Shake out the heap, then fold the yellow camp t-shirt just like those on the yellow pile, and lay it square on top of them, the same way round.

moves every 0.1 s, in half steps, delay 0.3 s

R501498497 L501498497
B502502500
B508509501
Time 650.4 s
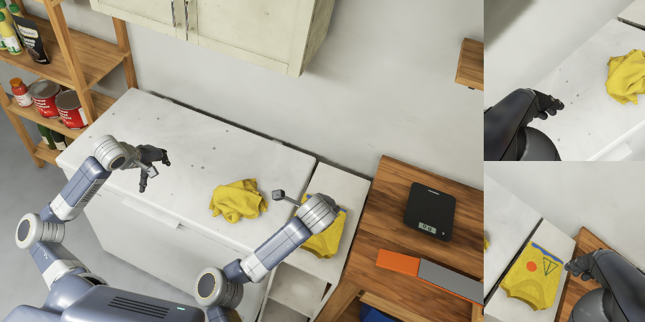C550 R563726382500600500550500586096t515488623i521606624m504606625r487607622l472604602e500724332 L450729420500600500450500414096t515512623i521394624m504394625r487393622l472396602e383727370

B517517503
B525526504
B531533505
R496502505 B536539506
B540543506
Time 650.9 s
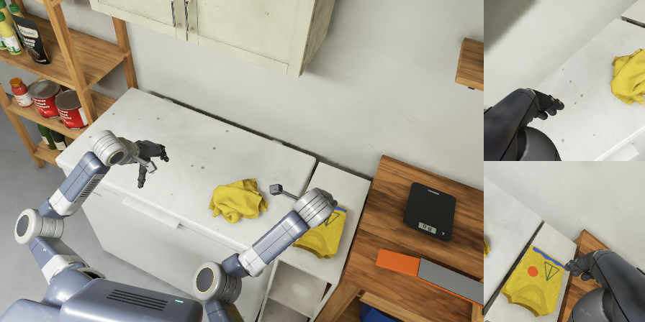C550 R561726388500600500550500587096t515488623i521606624m504606625r487607622l472604602e498724337 L448728426500600500450500413096t515512623i521394624m504394625r487393622l472396602e381727374

B543545507
B544546507
B544546507
B542544506
B538540506
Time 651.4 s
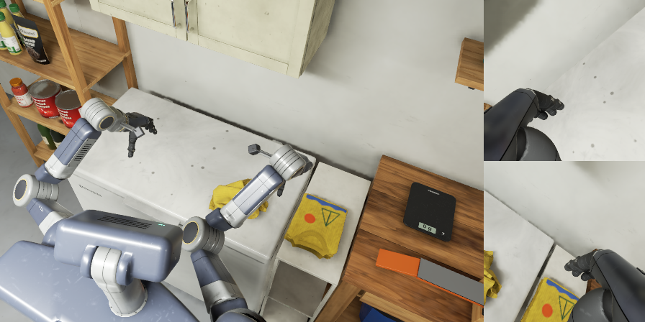C550 R548726422500600500548500588096t515488623i521606624m504606625r487607622l472604602e488724366 L434729457500600500452500412096t515512623i521394624m504394625r487393622l472396602e370727401

B533535505
B527529504
B520521503
B512513502
hold
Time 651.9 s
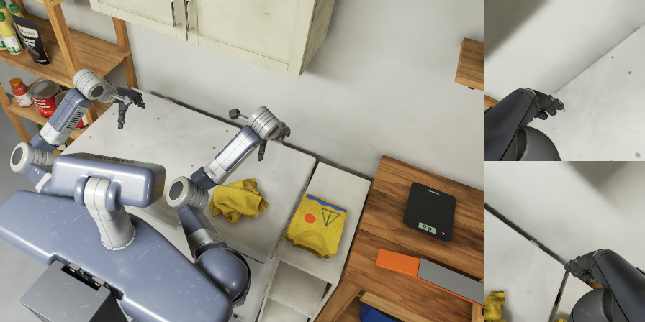C550 R536726453500600499546500589096t515488623i521606624m504606625r487607622l472604602e477724397 L421730486500600500454500411096t515512623i521394624m504394625r487393622l472396602e358727429

hold
hold
hold
hold
hold
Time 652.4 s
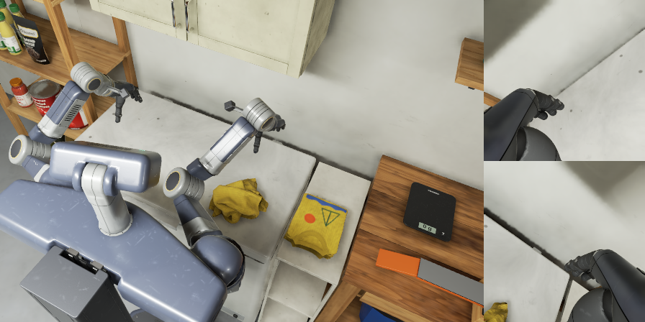C550 R533726458500600500545500589096t515488623i521606624m504606625r487607622l472604602e473724405 L418729491500600500455500411096t515512623i521394624m504394625r487393622l472396602e354727437

hold
hold
hold
R502498496
R503496501502500499500
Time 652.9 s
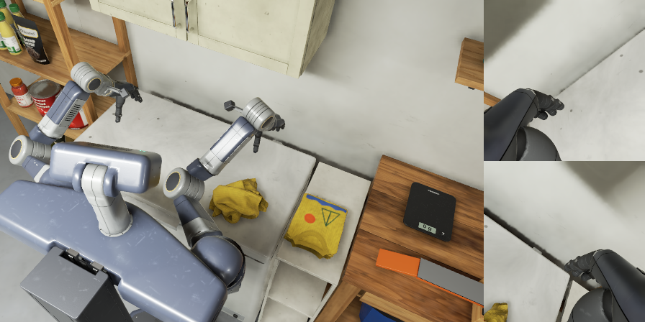C550 R533726459500600500545500589096t515488623i521606624m504606625r487607622l472604602e473724405 L418730492500600500455500411096t515512623i521394624m504394625r487393622l472396602e354727437

R505490504503498498500 L500500500
R506484506507498496500e512500504
R507478507507498493500e514508503
R511472510509496492500e519508504
R513466513513494490500e523502507
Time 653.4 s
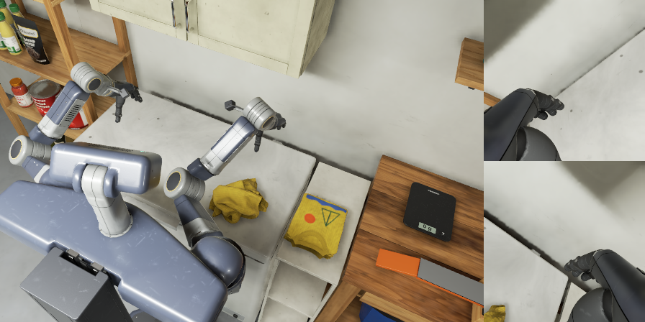C550 R534725460501600501545498590096t515488623i521606624m504606625r487607622l472604602e474723405 L418729492500600500455500411096t515512623i521394624m504394625r487393622l472396602e354727437

R515460517513494487500e523502507
R512454519515492486500e528506506
R510450520516490483500e532508506
R511448521516490481500e534512505
R508446524516488481500e539508506
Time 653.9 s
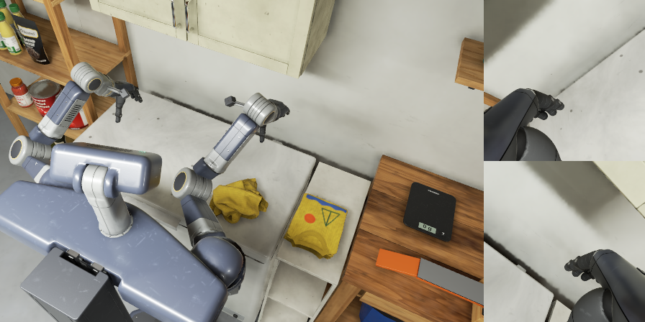C550 R537716465511599512540485591096t515488623i521606624m504606625r487607622l472604602e479725407 L418729491500600500455500411096t515512623i521394624m504394625r487393622l472396602e354727437

R503446524516486481500e544506506
R500444523517486478500e547510504
R496446524516484476500e548514501
R491452527513482475500e552510501
R485460528512480474500e556510498
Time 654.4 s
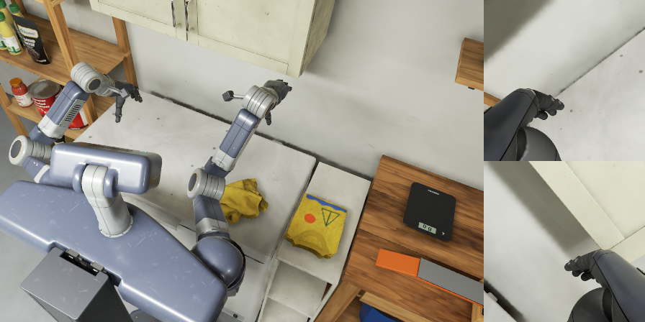C550 R539701473527592528524465591096t515488623i521606624m504606625r487607622l472604602e489726409 L418729492500600500455500411096t515512623i521394624m504394625r487393622l472396602e354727437

R480466529509478473500e558512495
R473468533509476473500m500506499r500510498e560506494
R469480538506474472500m500511498r499515496e565506490
R471494544503470475500i500506498m500515498r499520496e571504486
R483514544498468478500i500506498m500517497r499523495e577504480
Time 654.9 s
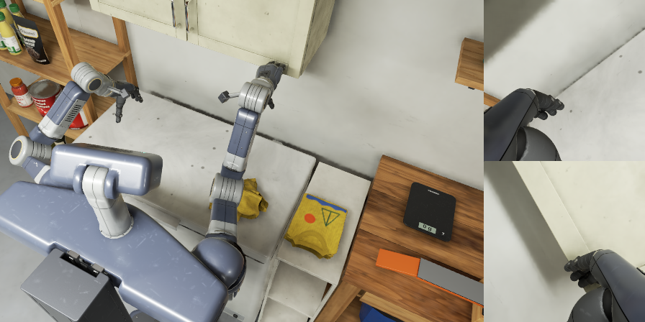C550 R537690480542581542499455589096t515488623i521604625m504596627r488593624l472602603e503730408 L419729491500600500454500411096t515512623i521394624m504394625r487393622l472396602e355727437

R495524541497468480500i500506498m500519497r499526494e581502475
R506530536496470486500m500521497r499530493e583500470
R515532528496470490500i500499500m500523496r499533491e584494464
R524528520496470493500m500523496r498535490e582492458
R530522510497472495500m499521496r498533491e579488453
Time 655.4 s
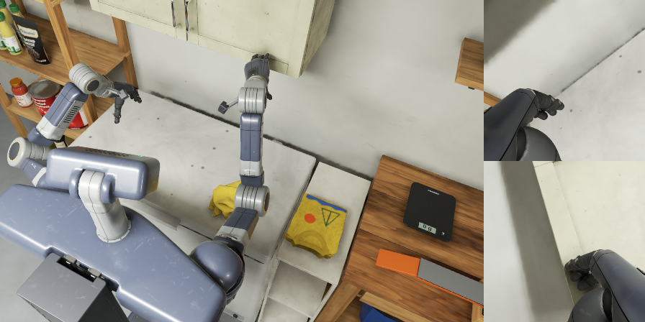C550 R530688485546568557465454582096t515488623i521607624m504597626r488589624l472604602e523732403 L418728489500600501454500411096t515512623i521394624m504394625r487393622l472396602e355727437

R531516500499474498500m499516496r496533489e576484448
R534506486501476502500r496528489e576480441
R538498470503480505500m499495501r493521490e574484430
R545490451507488512500m500487504r495510494e573486417
R555484437514500519500m500486504r498493504e568490406
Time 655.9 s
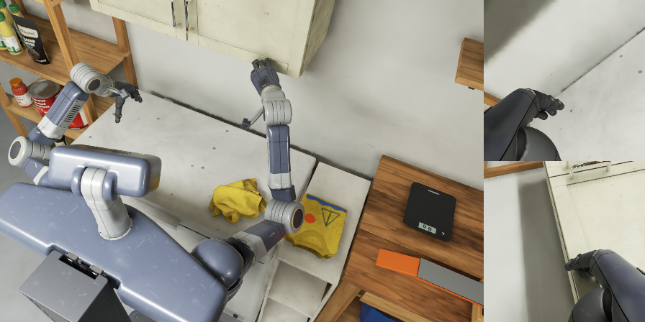C550 R535691484533562571442454567096t515488623i521606624m504621622r492616618l472604602e545732390 L418729491500600500455500411096t515512623i521394624m504394625r487393622l472396602e355727437

R572480434519516526500r501484508e560494396
R583478441523528533500m500496501r502484509e547496398
R580476448528530537500r502485506e534500403
R565472450533526534500e523502412
R548470449534520528500r500494502e515500422
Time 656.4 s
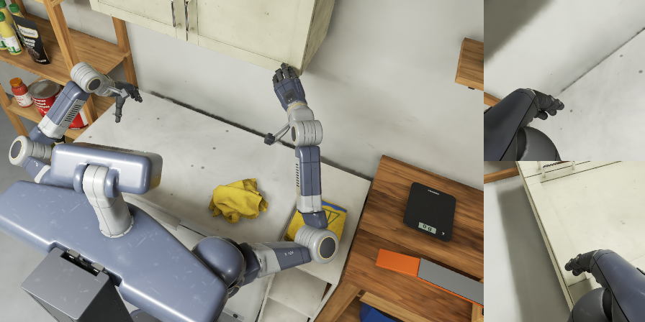C550 R551688471525557579451437561096t515488623i521606624m504607625r486619617l472604602e565730366 L418729491500600500455500411096t515512623i521394624m504394625r487393622l472396602e354727437

R531468448534512524500e509500428
R517466447534502521500e505498433
R502468447532494518500e503494437
R492474449530488514500e500494436
R483480450526482512500e499488437
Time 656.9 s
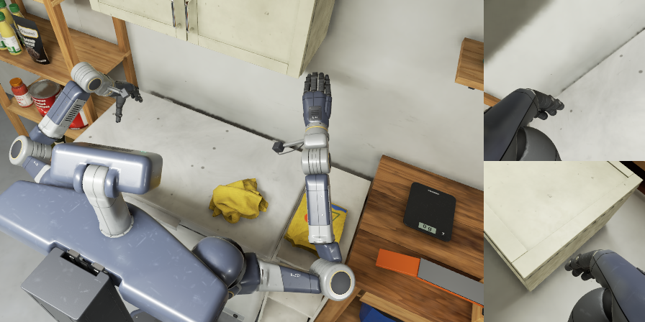C550 R565680458526538589483411543096t515488623i521606624m504607625r487607622l472604602e571730341 L418729491500600500455500411096t515512623i521394624m504394625r487393622l472396602e354727437

R476488449521474508500e496484437
R474498450515468502500e494478438
R476506454508468497500e493472448
R484516458501468494500e494468452
R488524462494470494500e493464455
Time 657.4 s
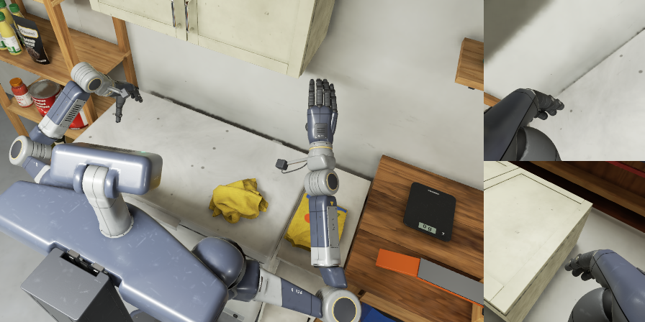C550 R561674444507517598488402517096t515488623i521606624m504607625r487607622l472604602e570728323 L418729491500600500455500411096t515512623i521394624m504394625r487393622l472396602e354727437

R496530463490472492500e492466460
R498534463488474491500e493462469
R503536463483476492500e493462474
R506538461481478493500
R509538457480480494500
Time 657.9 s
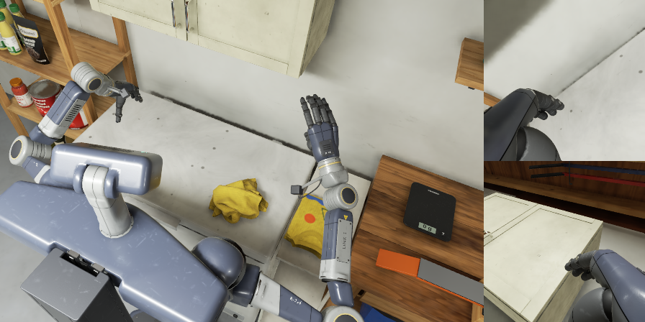C550 R557681433481520596478404516096t515488623i521606624m504607625r487607622l472604602e568720309 L419729491500600500455500411096t515512623i521394624m504394625r487393622l472396602e354727437

R509540454478480495500
R509538454478482495500e490472480
R509538454478486495500e492478486
R510536456477486498500e492478486
R510532456478488499500e492480486
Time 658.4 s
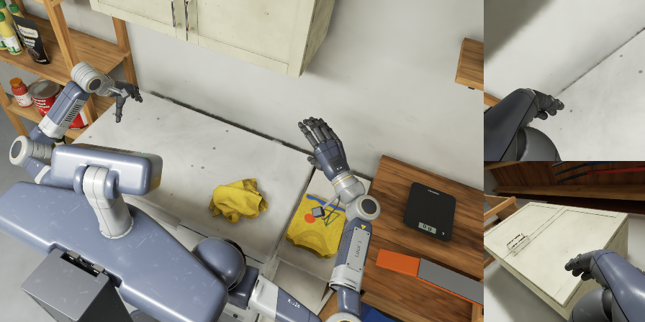C550 R558693422465539585468410528096t515488623i521606624m504607625r487607622l472604602e565710301 L419729491500600500455500411096t515512623i521394624m504394625r487393622l472396602e355727437

R509528457478490499500
R508524460480492498500
R506520464483492499500
R506518468486494500500
R505514474487496501500
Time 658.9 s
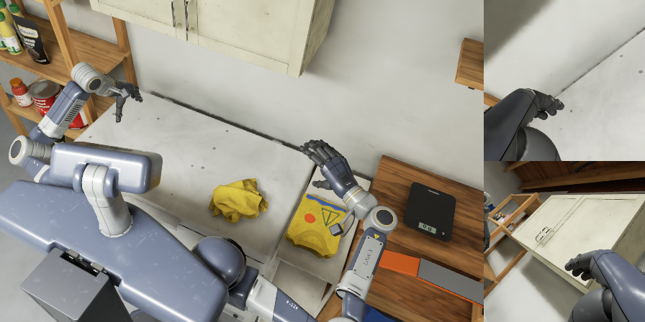C550 R561703409457556571463417542096t515488623i521606624m504607625r487607622l472604602e562704297 L419729491500600500455500411096t515512623i521394624m504394625r487393622l472396602e354727436

R503510479489496502500
R502506485493496500500
R501504490
hold
hold
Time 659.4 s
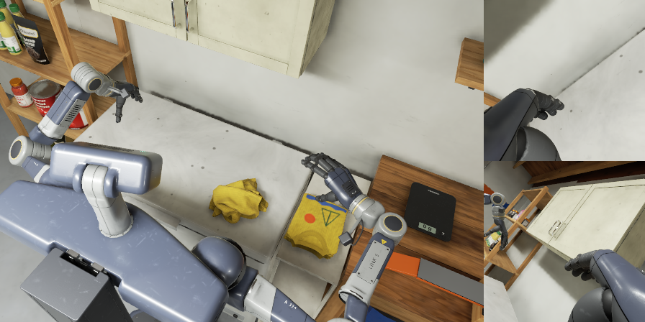C550 R563707402453563561461423550096t515488623i521606624m504607625r487607622l472604602e560700295 L419729491500600500455500411096t515512623i521394624m504394625r487393622l472396602e354727436

hold
hold
hold
R496496498
R495496496
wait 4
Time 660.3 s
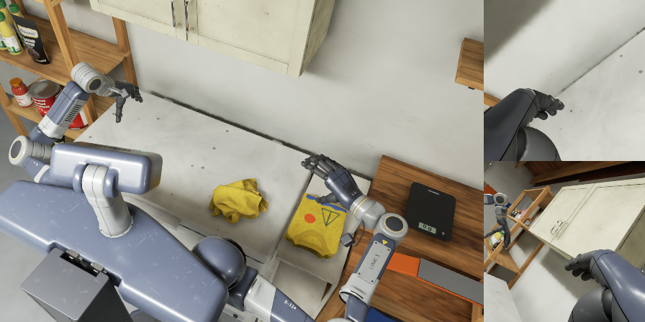C550 R563707401453564561460423550096t515488623i521606624m504607625r487607622l472604602e560700294 L419729491500600500455500411096t515512623i521394624m504394625r487393622l472396602e354727436

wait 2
L517500494500506500500t500495501i500505501m500506500r500506500l500504502
L541500491500510500500t500489501i500512501m500512500r500512500l500509505
L565502488500516500500t500489501i500513501m500512500r500512500l500508504
L580504485500522500500t500497500i500503500m500499500r500506500
L585508485500524500500t500490501i500504500m500502500r500505500l501504502
L584510483502524499500t500496500m500504500l500499500e540496530
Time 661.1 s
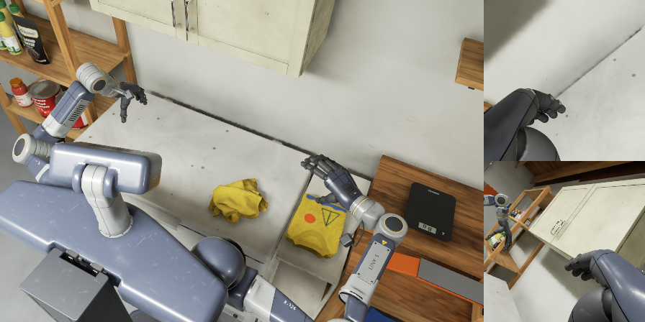C550 R562707401453564561460423550096t515488623i521606624m504607625r487607622l472604602e560700294 L425729490500600500450500413087t515505624i521403626m504402625r488402622l472401605e357727438

L581512483502524499500t500491501m500504500l500502501
L579514484500524500500t501481500i500510501m500506500l500502501
L578518485499524498500t500499500i500501500m500501500
L576522486499524498500t500493499i500505500m500504500
L573522485502524499500t499511499i500495499m500501500e544504517
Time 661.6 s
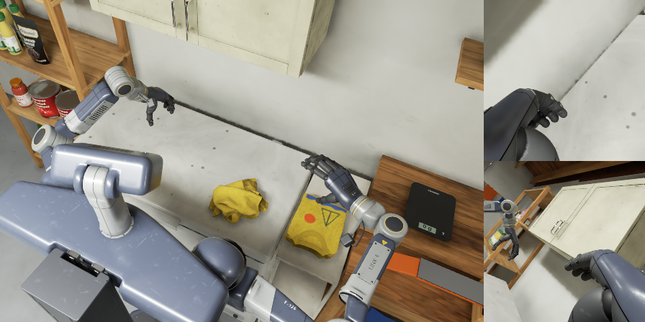C550 R562707401453564561460423550096t515488623i521606624m504607625r487607622l472604602e560700294 L448732486499600500431500427071t515495625i521409626m504407625r488408622l472406607e368726447

L572524483502524499500m500501500e543502516
L570526484500522500500m500499500
L569528483499522498500
L568530484501524497500
L566530485502524499500
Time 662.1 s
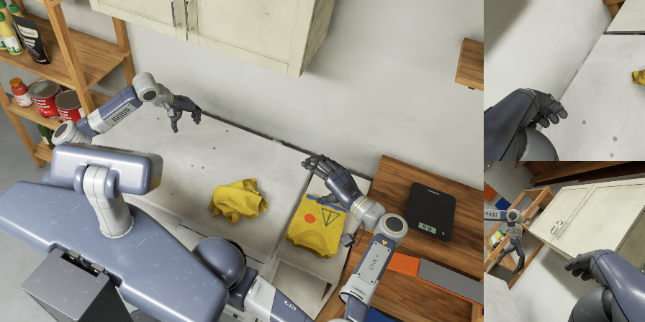C550 R563707401453564561460423550096t515488623i521606624m504607625r487607622l472604602e560700294 L470739482499600500416499445070t515495625i521410625m504410625r488408622l472407608e381727453

L565532483500524500500
L562534483500524500500e547510504
L560534484501524497500e544506503
L560534484501524497500
L558534483502522499500
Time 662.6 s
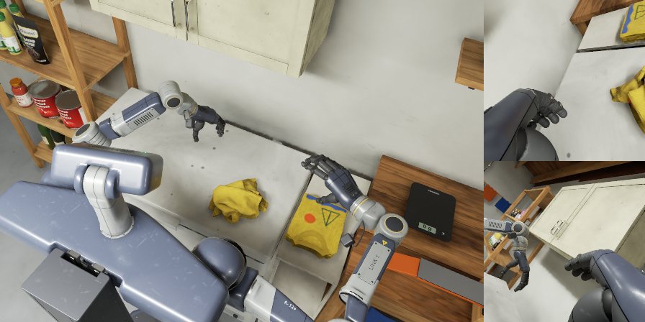C550 R563707401453564561460423550096t515488623i521606624m504607625r487607622l472604602e560700294 L489748478499600500406499465072t515496624i521409625m504409625r488408622l472407608e395730455

L556534484500522500500
L555536482499522498500
L553540483501520497500
L552544484502516499500
L549550484500512500500
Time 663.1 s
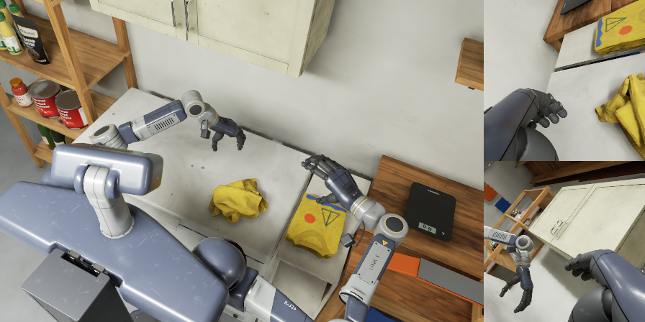C550 R563707401453564561460423550096t515488623i521606624m504607625r487607622l472604602e560700294 L506758474499600500401499487072t515496624i521409625m504409625r488408622l472407608e408733455

L546556483500512500500e544512487
L544560484502512499500e541512486
L540558485501510497500e537514484
L532550487499510498500
L522538491500508500500
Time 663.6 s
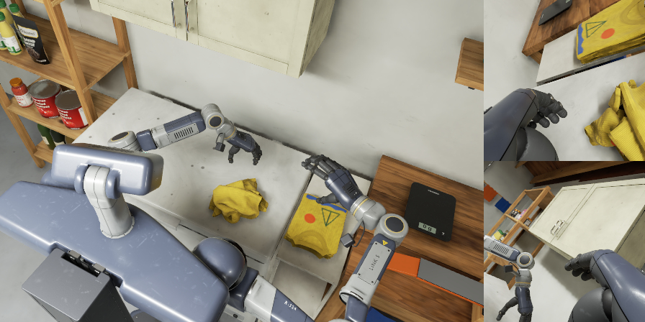C550 R563707401453564561460423550096t515488623i521606624m504607625r487607622l472604602e560700294 L521772469499600500400499502072t515496624i521409625m504409625r488408622l472407608e421736452

L514526492502504499500
L507510496
L499502498
hold
hold
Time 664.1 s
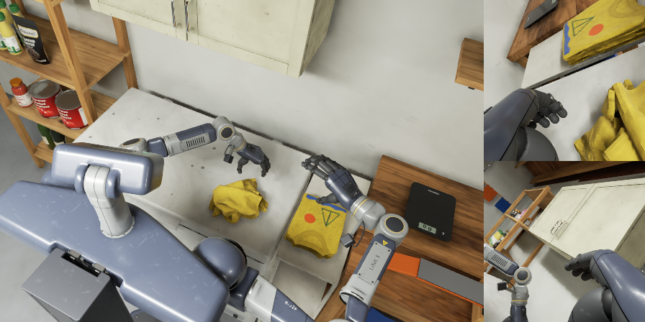C550 R563707401453564561460423550096t515488623i521606624m504607625r487607622l472604602e560700294 L528783467500600500400500509072t515496624i521409625m504409625r488408622l472407608e429739448

hold
hold
L496496498
L494496499
hold
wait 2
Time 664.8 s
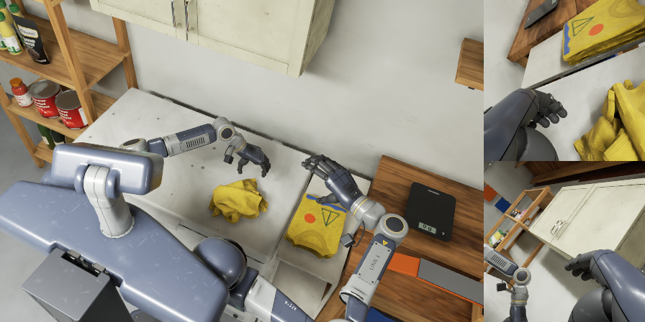C550 R563707401453564561460423550096t515488623i521606624m504607625r487607622l472604602e560700294 L528783467500600500400500508072t515496624i521409625m504409625r488408622l472407608e429740448

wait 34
L496516498500502500500
L496532498
L498540497
L498540497
L496540498
L496536498
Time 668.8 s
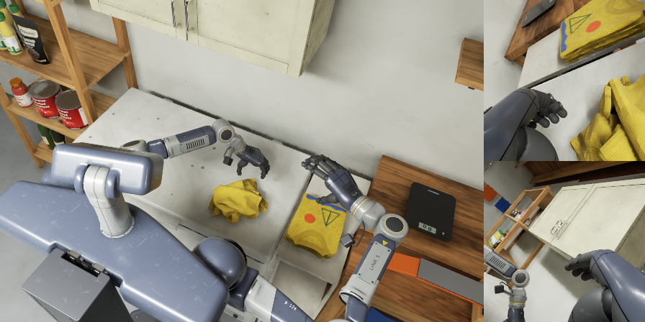C550 R563707401453564561460423550096t515488623i521606624m504607625r487607622l472604602e560700294 L528787467500600500400500509072t515496624i521409625m504409625r488408622l472407608e429741447

L496522498
hold
hold
hold
hold
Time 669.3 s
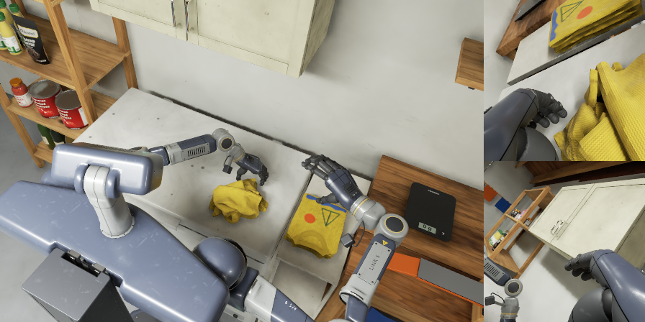C550 R563707401453564561460423550096t515488623i521606624m504607625r487607622l472604602e560700294 L528797466500600500400500509072t515496624i521409625m504409625r488408622l472407608e429746445

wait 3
L497500499
hold
hold
L497500499
L497502499
hold
L496500498
L496500498
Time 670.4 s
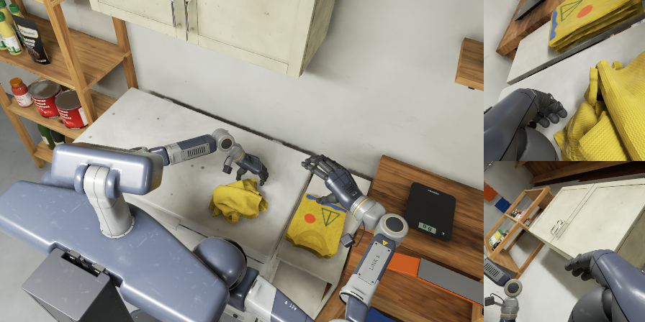C550 R563707401453564561460423550096t515488623i521606624m504607625r487607622l472604602e560700294 L528797467500600500400500509072t515496624i521409625m504409625r488408622l472407608e429746445

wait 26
L497502499
L497506499
hold
L497504499
hold
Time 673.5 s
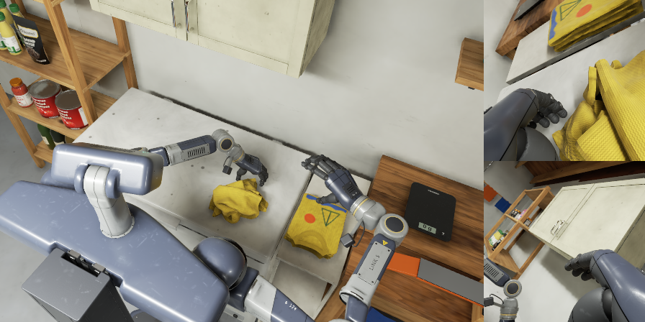C550 R563707401453564561460423550096t515488623i521606624m504607625r487607622l472604602e560700294 L528798466500600500400500509072t515496624i521409625m504409625r488408622l472407608e429746445

hold
hold
L497502499
hold
L496502498
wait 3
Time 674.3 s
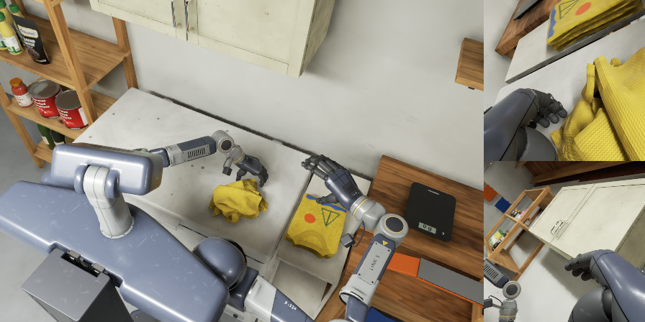C550 R563707401453564561460423550096t515488623i521606624m504607625r487607622l472604602e560700294 L528799466500600500400500509072t515496624i521409625m504409625r488408622l472407608e429747444

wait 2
Lt500498500i500502500m500502500r500502500l500502501
Lt500495500i500506500m500505500r500505500l500505501
Lr500505500
Lt500495500i500506500m500505500r500505500l500505500
Lt500495500i500505500m500505500r500505500l500505500
Li500505500m500505500r500505500l500505500
Lt500496500i500505500m500505500r500505500l500506500
Lt500495500i500505500m500505500r500505500l500505500
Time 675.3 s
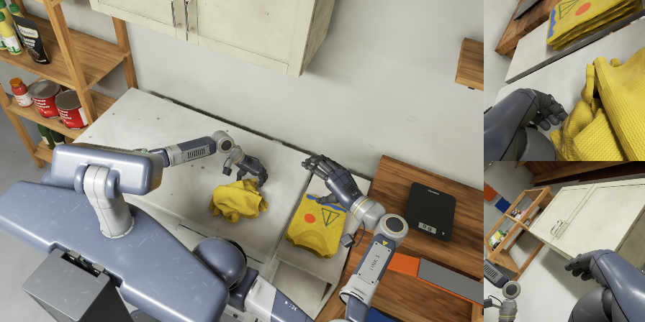C550 R563707401453564561460423550096t515488623i521606624m504607625r487607622l472604602e560700294 L528799466500600500400500509062t515492624i521416625m504413625r488414622l472414609e429747444

Li500505500m500505500r500505500l500506500
Lt500496500i500505500m500505500r500505500l500506500
Lt500496500i500505500m500505500r500505500l500506500
Lt500495500i500505500m500505500r500505500l500505500
Li500505500m500504500r500505500l500505500
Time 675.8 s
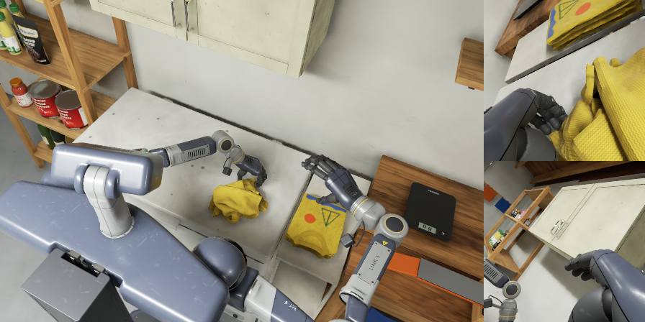C550 R563707401453564561460423550096t515488623i521606624m504607625r487607622l472604602e560700294 L528799466500600500400500509051t515487624i521421625m504421625r488422622l472423609e429747444

Lt500495500i500505500m500504500r500505500l500505500
Lt500495500i500505500m500504500r500505500l500505500
L497502499t500495500i500505500m500504500r500505500l500505500
Lt500495500i500505500m500504500r500505500l500505500
Lt500494500i500506500m500504500r500505500l500505500
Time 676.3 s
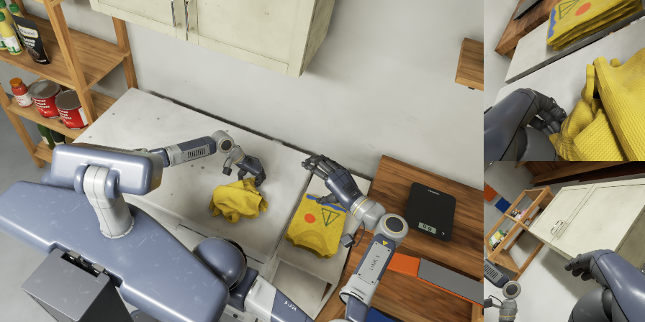C550 R563707401453564561460423550096t515488623i521606624m504607625r487607622l472604602e560700294 L528799466500600500400500509040t515482624i521427625m504427625r488430622l472431609e429747444

Lt500494500i500506500m500504500r500505500l500505500
L496500500t500494500i500506500m500504501r500505500l500505500
Lt500494500i500507500m500504501r500505500l500505500
L497502499t500494500i500507500m500505500r500505500l501505500
Lt500494500i500507500m500506500r500505500l501505500
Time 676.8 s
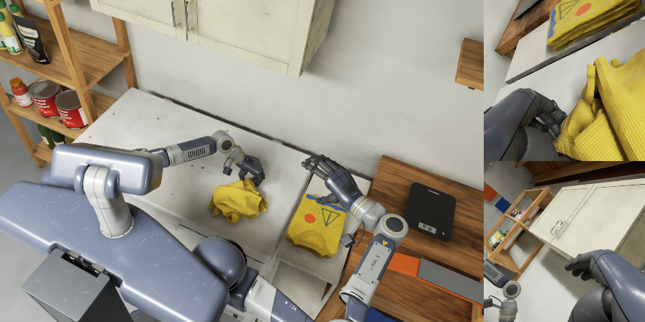C550 R563707401453564561460423550096t515488623i521606624m504607625r487607622l472604602e560700294 L528799466500600500400500509028t515476625i521433626m504434625r488437622l472439609e429747444

Lt500494499i500508499m500506499r500505500l500505500
L494502499t500494500i500509499m500506500r500505500l500505500
Lt500494500i500508499m500506500r500505500l500505500
Li500507500m500505500r500505500l500504500
Lt500493499i500507499m500506499r500505500
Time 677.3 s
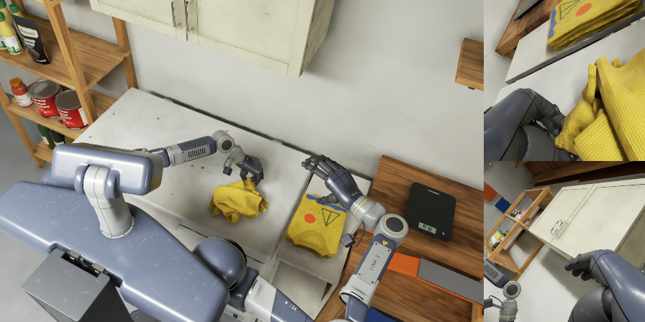C550 R563707401453564561460423550096t515488623i521606624m504607625r487607622l472604602e560700294 L528799466500600500400500509011t515467624i521441626m504441625r488445622l472446609e430747444

Lt500492499i500508498m500506499r500504500
Lt500495499m500506499
Lt500496499i499504499m500506499
Lt501486496i499508497m500504498
L496504500t503474490i498514494m501506496
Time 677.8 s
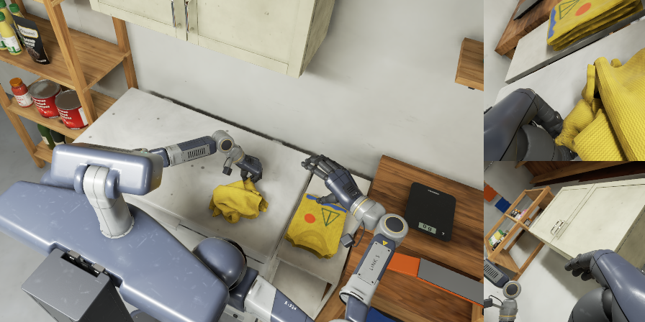C550 R563707401453564561460423550096t515488623i521606624m504607625r487607622l472604602e560700294 L528799466500600500400500509002t515465626i522448626m504448626r488452622l472451609e429746444

Lt504464484i497520491m501508495
Lt504464483
Lm501510495
hold
hold
hold
L498502497
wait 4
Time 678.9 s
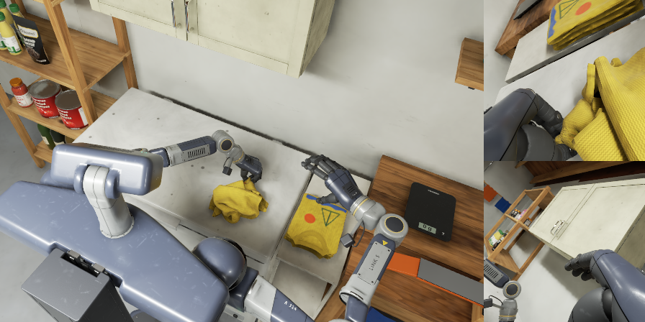C550 R563707401453564561460423550096t515488623i521606624m504607625r487607622l472604602e560700294 L528799466500600500400500509000t515463625i523448626m505448626r488453622l472451609e429746444

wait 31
L496488498
L496474498
L496456498499500498500
L494442494
L491438494498496497500
L490438495500494496500
L488438496500492496500
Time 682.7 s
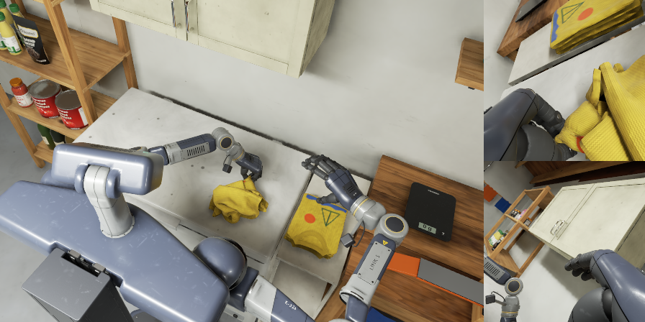C550 R563707401453564561460423550096t515488623i521606624m504607625r487607622l472604602e560700294 L528794466500600500400500509000t515463625i523448626m505448626r488453622l472451609e429745445

L487438494500492496500e481482514
L483440492500492496500e478482514
L481442493499492494500e479486511
L483446492499494494500
L483454492500496496500
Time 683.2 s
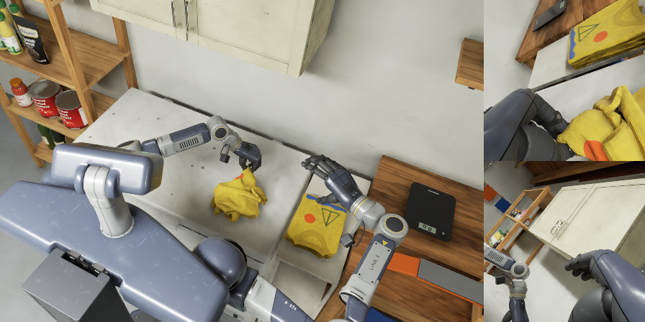C550 R563707401453564561460423550096t515488623i521606624m504607625r487607622l472604602e560700294 L525777465504600500400504504000t515463625i524448626m505448626r488453622l472451609e424741449

L487466494501496497500
L491476496
L493486497
hold
hold
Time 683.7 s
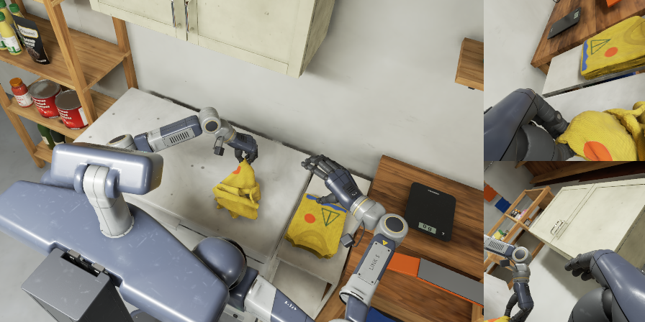C550 R563707401453564561460423550096t515488623i521606624m504607625r487607622l472604602e560700294 L522764463508600500400508498000t515463625i524448626m505448626r488452622l472451609e419739451

hold
hold
hold
hold
hold
